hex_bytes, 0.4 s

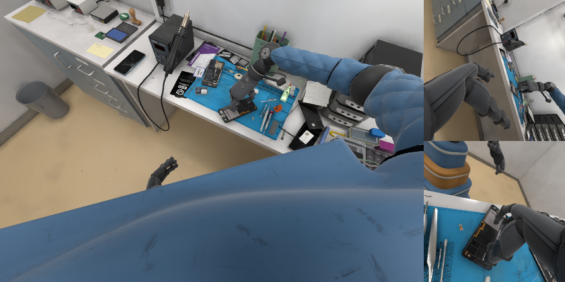R 124 595 430, 9 99 4, -89 10 -44, 29, tips 18 15 108, 27 78 109, 6 44 75, -13 40 67. L -124 583 134, 87 -8 48, 42 -37 -83, 96, tips 17 13 122, 29 -106 123, 6 -107 125, -18 -107 121. Head -15 66. Camera 1370, 0 92 40, 100 0 0

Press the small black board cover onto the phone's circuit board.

81E7A681876480C8C6C3A7FF8448027FD7C3801800800800800800800800800800800800800000800800800800800800800800800800800800800800
